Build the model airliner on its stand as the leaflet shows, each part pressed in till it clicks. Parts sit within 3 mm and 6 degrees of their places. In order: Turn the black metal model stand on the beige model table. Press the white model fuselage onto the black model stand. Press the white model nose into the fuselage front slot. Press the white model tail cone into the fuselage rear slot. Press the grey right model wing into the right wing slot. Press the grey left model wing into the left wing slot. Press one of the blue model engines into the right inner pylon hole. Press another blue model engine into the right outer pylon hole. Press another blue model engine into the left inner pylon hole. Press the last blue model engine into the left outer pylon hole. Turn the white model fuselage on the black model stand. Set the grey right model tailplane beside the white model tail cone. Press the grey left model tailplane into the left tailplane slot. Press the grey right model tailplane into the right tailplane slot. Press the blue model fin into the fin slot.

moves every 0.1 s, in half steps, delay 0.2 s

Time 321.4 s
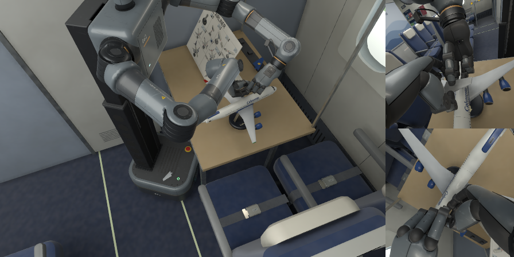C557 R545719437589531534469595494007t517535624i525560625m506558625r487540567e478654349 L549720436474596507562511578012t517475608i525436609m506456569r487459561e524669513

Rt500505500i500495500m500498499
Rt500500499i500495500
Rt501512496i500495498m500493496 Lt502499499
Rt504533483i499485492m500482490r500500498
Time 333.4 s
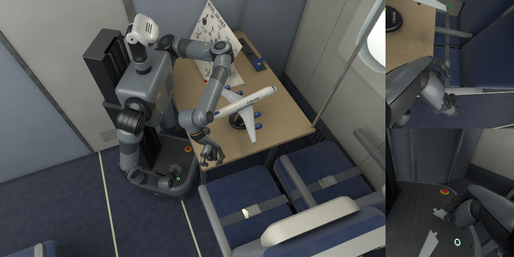C557 R441908428481591538568484572000t518541623i524554624m506552624r486543556e402792377 L501750360496559419431440460024t518482608i526426609m506456575r487460567e517701467

hold
hold
hold
hold
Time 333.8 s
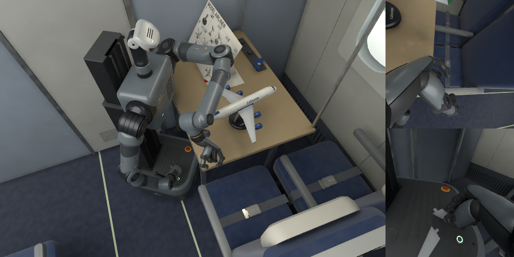C557 R440910428481591538568484572000t518541623i524554624m506552624r486543556e401794376 L501752360496559419431440460024t518482608i526426609m506456575r487460567e517703468

R502512499
R502524499t508545470i498473484m500477485
R500528500t507539477i498476487m500480488r500500499
R500524500t505534482i498479489m500484490r500501499
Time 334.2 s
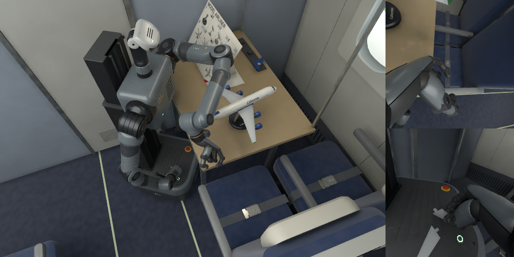C557 R441914428481591538568484572000t517541623i524554624m506552624r486543556e404795379 L501752360496559419431440460024t518482608i526426609m506456575r487460567e517703467

R500514500t504527487i499482491m500487492
Rt503523490i499485493m500489494
Rt503522491i499486493m500490495
Rt503520492i499486494m500491496r500499501
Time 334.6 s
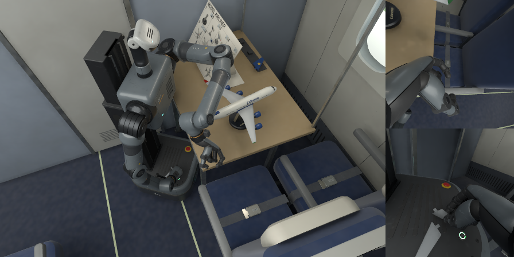C557 R441916428481591538568484572000t517540623i524554624m506552624r486544555e407797383 L501752360496559419431440460024t518482608i526426609m506456575r487460567e517703467

R499502498499498498500t503519493i499487494m500492496
R499504496501492496500t503519493i499488495
R499508496503488490500t502518493
R496510495504484488500m500493496
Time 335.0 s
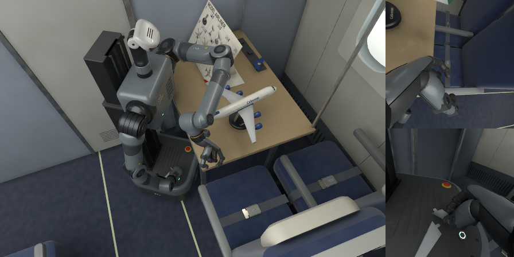C557 R440917428482591538565482574000t518539624i524554624m506552625r486543556e408797383 L501752360496559419431440460024t518482608i526426609m506456575r487460567e517703467

R496508495504486488500
R495506493502490493500t502517494i499489495
R495506493
R493504492
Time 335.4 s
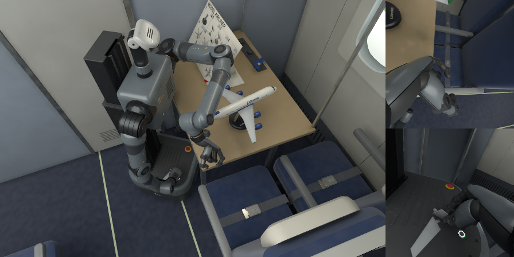C557 R439918426485591538556476579000t517539624i524554624m506552625r486543556e412799387 L501752360496559419431440460024t518482608i526426609m506456575r487460567e517703467

R490502491500500500500
R490500489
R490500489
R490500489
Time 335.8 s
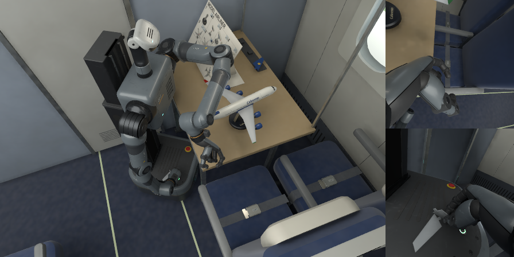C557 R438919424485591538556476579000t517538624i524554624m506552625r486543556e413799387 L501752360496559419431440460024t518482608i526426609m506456575r487460567e517703467

R490500491
R495500493
hold
hold
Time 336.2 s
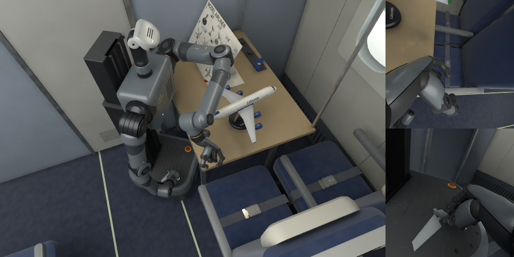C557 R436919423485591538556476579000t517538624i524554624m506552625r486543556e412798386 L501752360496559419431440460024t518482608i526426609m506456575r487460567e517703467

hold
R493500498500492500500
R488500496500484500500
R487500494500480500500
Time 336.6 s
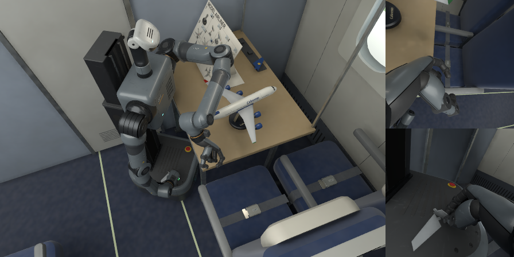C557 R435919422484591538553476581000t517538624i524554624m506552625r486543556e412798386 L501752360496559419431440460024t518482608i526426609m506456575r487460567e517703467

R485500495500478500500
R486500492500478500500
R486500492500478500500
R487500494500480500500
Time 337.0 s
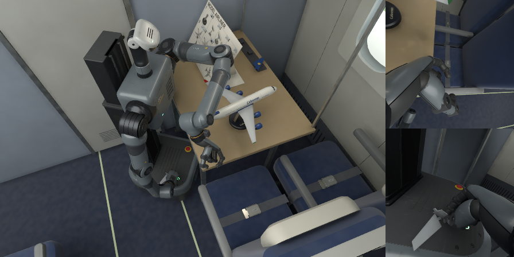C557 R433919421479591535541476588000t517538624i524554624m506552625r486543556e416799385 L501752360496559419431440460024t518482608i526426609m506456575r487460567e517703467

R490500495500484500500t501518493i499490496m500494497
R492500496500490500500
hold
hold
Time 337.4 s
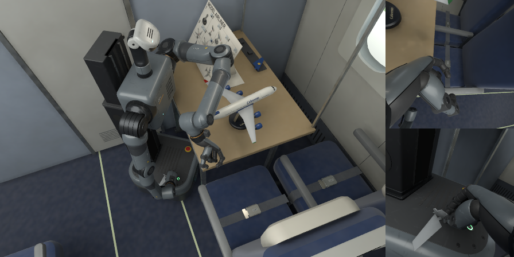C557 R430919420475591532531476592000t517539624i524554624m506553625r486543556e418799384 L501752360496559419431440460024t518482608i526426609m506456575r487460567e517703467

R497498497496492501500
R492498496492484503500
R489498493490480502500
R487500494490478502500
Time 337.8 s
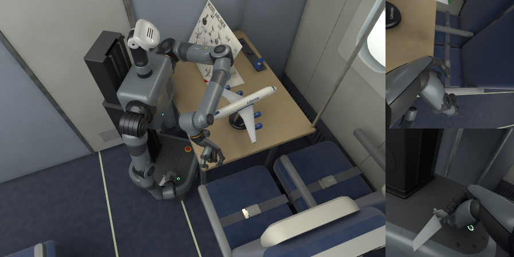C557 R429918419472592528525479594000t517539624i524554624m506553625r486543556e418798381 L501752360496559419431440460024t518482608i526426609m506456575r487460567e517703467

R487500494490478502500
R490498495490480502500
R491498493490482502500
R492500495494484500500
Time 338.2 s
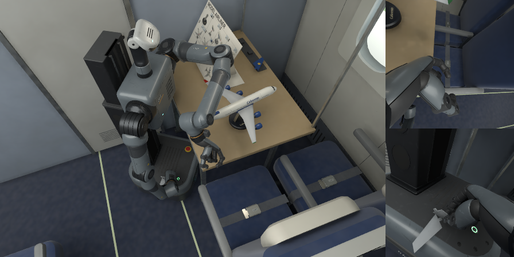C557 R427918417468593516510486599000t517539624i524554624m506553625r486543556e418796376 L501752360496559419431440460024t518482608i526426609m506456575r487460567e517703467

R496500495496490499500
hold
hold
hold
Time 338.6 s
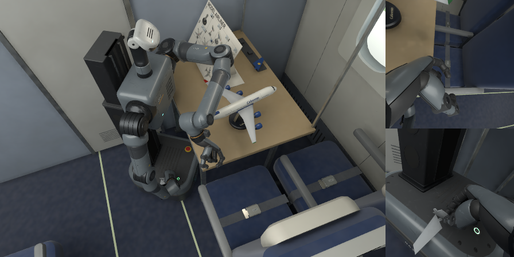C557 R426918416467594510503490599000t517539624i524554624m506553625r486543556e420796374 L501752360496559419431440460024t518482608i526426609m506456575r487460567e517703467

hold
hold
R501500502
hold
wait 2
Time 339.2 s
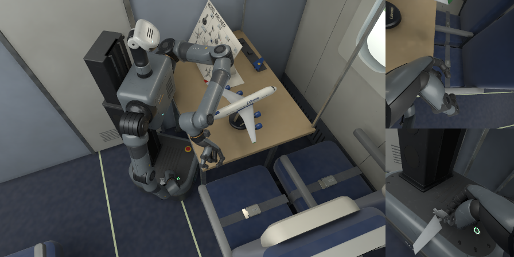C557 R426918416467594510503490599000t517539624i524554624m506553625r486543556e420796374 L501752360496559419431440460024t518482608i526426609m506456575r487460567e517703467

R499500498
R498500494
R497500492
R497500491
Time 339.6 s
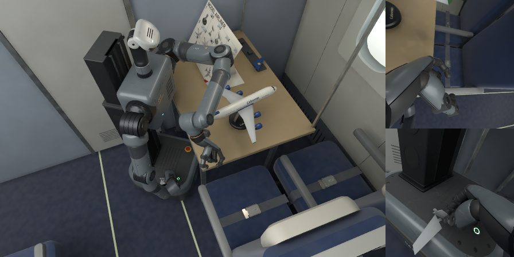C557 R426918416467594510503490599000t517539624i524554624m506553625r486543556e420796374 L501752360496559419431440460024t518482608i526426609m506456575r487460567e517703467

R497500491
R497500492
hold
hold
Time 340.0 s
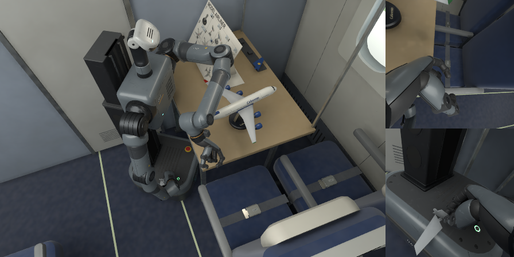C557 R425918414467594510503490599000t517539624i524554624m506553625r486543556e419795373 L501752360496559419431440460024t518482608i526426609m506456575r487460567e517703467

hold
R501500497500502500500
R500500494
R500500494500502500500
R501500496500502500500
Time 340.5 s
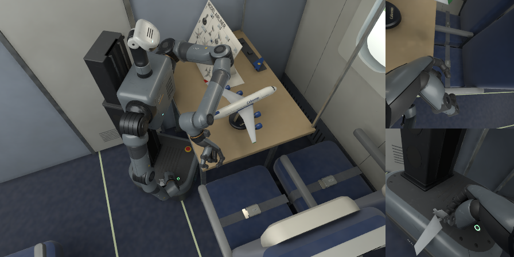C557 R425918414467594511504490599000t517539624i524554624m506553625r486543556e419795373 L501752360496559419431440460024t518482608i526426609m506456575r487460567e517703467

hold
R499500498
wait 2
R502498506
R504492511
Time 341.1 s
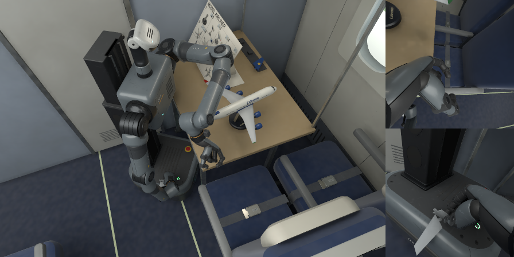C557 R425918413467594511505490599000t517539624i524554624m506553625r486543556e419795373 L501752360496559419431440460024t518482608i526426609m506456575r487460567e517703467

R504486511
R505480507
R511466500
R516454496
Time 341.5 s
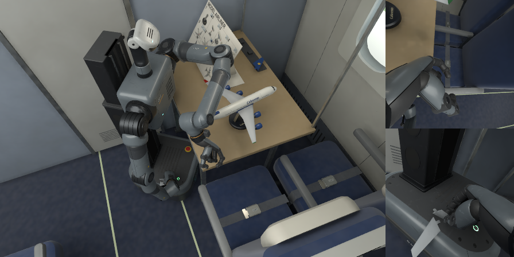C557 R426916415467594511505490599000t517539624i524554624m506553625r486543556e418794370 L501752360496559419431440460024t518482608i526426609m506456575r487460567e517703467

R513454495
R510464498
R508480499
hold
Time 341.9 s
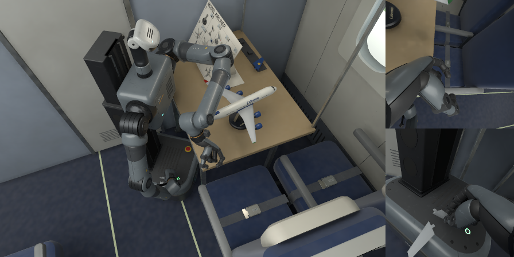C557 R429906414467594511505490599000t517539624i524554624m506553625r486543556e417788360 L501752359496559419431440460024t518482608i526426609m506456575r487460567e517703467

hold
hold
R498498501 L500498500
R498492501e497494499 L500492500e501494502
R500484500e498484501 L500484500e501486502
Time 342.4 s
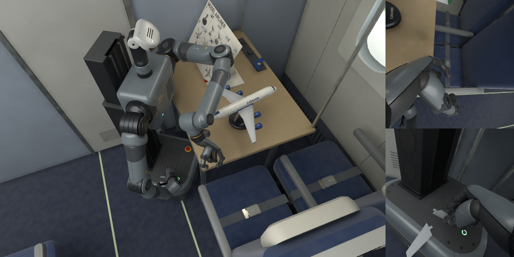C557 R429906414467594511505490599000t517539624i524554624m506553625r486543556e417788359 L501752360496559419431440460024t518482608i526426609m506456575r487460567e517703467

R500476500e501476502 L500476500e500476500
R500470500e501470502 L498470501e500468500
R500462500e500462500 L498462501e500462500
R500454500e499456498 L500454500e501458502
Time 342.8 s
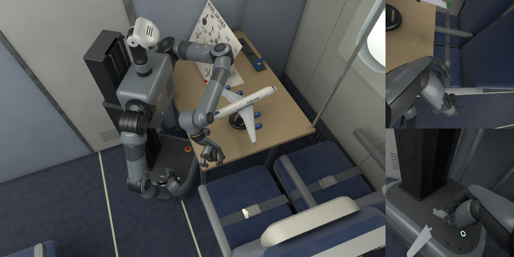C557 R429901414467594511505490599000t517539624i524554624m506553625r486543556e417783359 L501747359496559419431440460024t518482608i526426609m506456575r487460567e516699467

R500448500e500452494 L501448502e501454502
R500450500e500452494 L501448502e501452502
R500452500e501454496 L500452500e500454500
R500456500e500458500 L500458500e500456500
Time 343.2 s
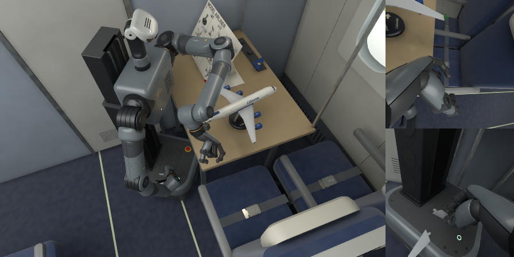C557 R429891414467594511505490599000t517539624i524554624m506553625r486543556e417773357 L501738360496559419431440460024t518482608i526426609m506456575r487460567e517689468

R500460500e501460502 L500460500e500458500
R500460500e501460502 L500458500e500458500
R500456500e500458500 L500456500e500458500
R500454500e499456498 L498456501e500456500
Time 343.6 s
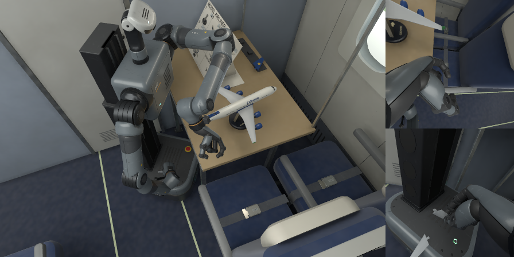C557 R429882414467594511505490599000t517539624i524554624m506553625r486543556e417764357 L501729360496559419431440460024t518482608i526426609m506456575r487460567e516679468

R500458500e500458500 L498458501e500458500
R500462500e501460502 L500460500e500460500
R500458500e500460500 L500458500e500460500
R500458500e500458500 L500458500e500460500
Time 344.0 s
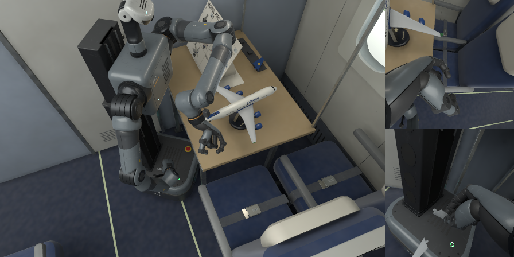C557 R429873414467594511505490599000t517539624i524554624m506553625r486543556e417755357 L501719360496559419431440460024t518482608i526426609m506456575r487460567e516670468

R500460500e501460502 L500460500e500458500
R500458500e500458500 L500458500e500458500
R500458500e500458500 L500458500e500458500
R500458500e500458500 L500456500e501458502
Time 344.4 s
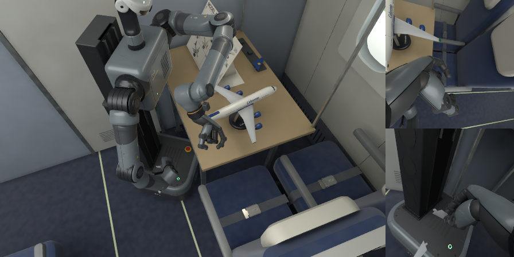C557 R429864414467594511505490599000t517539624i524554624m506553625r486543556e417746357 L501710360496559419431440460024t518482608i526426609m506456575r487460567e516661468

R500458500e501460502 L500460500e500458500
R500458500e500458500 L500458500e500458500
R498460501e501460502 L500460500e500458500
R500460500e501460502 L500460500e501458502
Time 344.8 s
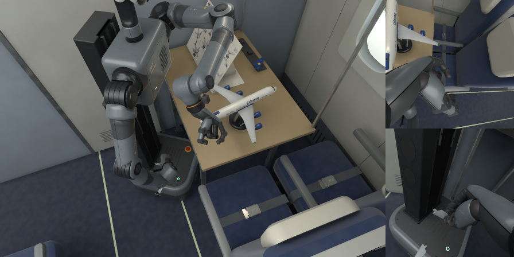C557 R429853414467594511505490599000t517539624i524554624m506553625r486543556e417736357 L501700359496559419431440460024t518482608i526426609m506456575r487460567e516652468

R500456500e500458500 L501456502e501458502
R501456502e500458500 L501456502e501458502
R500458500e500458500 L500458500e500458500
R500458500e500458500 L498458501e500458500
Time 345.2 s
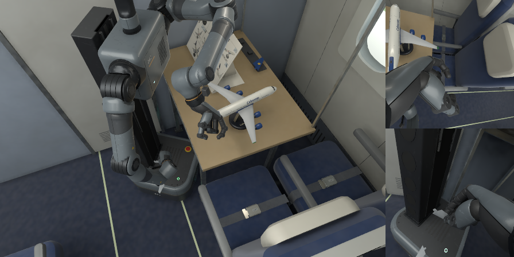C557 R429844414467594511505490599000t517539624i524554624m506553625r486543556e417727357 L501691360496559419431440460024t518482608i526426609m506456575r487460567e517643468

R500460500e501460502 L498460501e500458500
R500458500e500458500 L500458500e500458500
R500458500t502519493m500494498e500458500 L500458500e500458500
R500460500e501460502 L500460500e500460500
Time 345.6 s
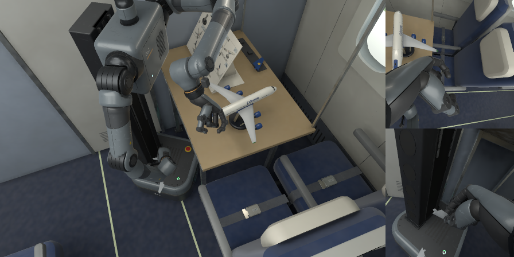C557 R429835414467594511505490599000t517539624i524554624m506553625r486543556e417718357 L501682360496559419431440460024t518482608i526426609m506456575r487460567e516634468

R500466500e501464508 L500466500e500462500
R500474500e502470512 L500474500e502466499
R499482503e503480508 L500482500e500478500
R499488503e501490502 L500490500e501488502
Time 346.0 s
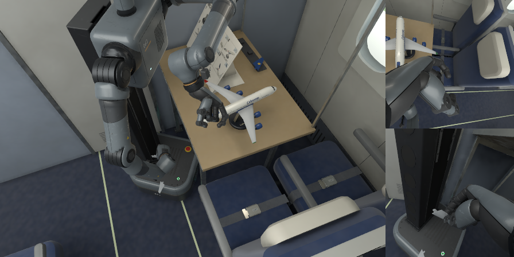C557 R429828414467594511505490599000t517539624i524554624m506554626r486543556e417710359 L501675359496559419431440460024t518482608i526426609m506456575r487460567e517626467

hold
hold
hold
hold
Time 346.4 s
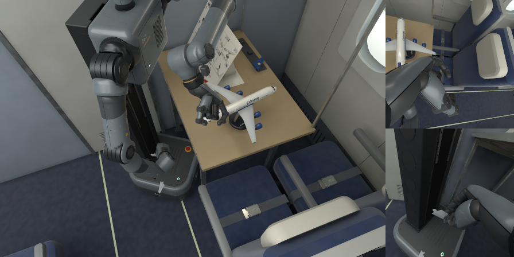C557 R429827414467594511505490599000t517539624i524554624m506554626r486543556e417709359 L501674359496559419431440460024t518482608i526426609m506456575r487460567e517624467

Lt500500501i500499501m500500501
Lt499503507i500493509m500499510
Lt499514514i501481515m500491530
Lt499525514i502476513m500465546
Rt502518493i499490496m500492496 Lt500527507i502477505m500445538
Lm500447521
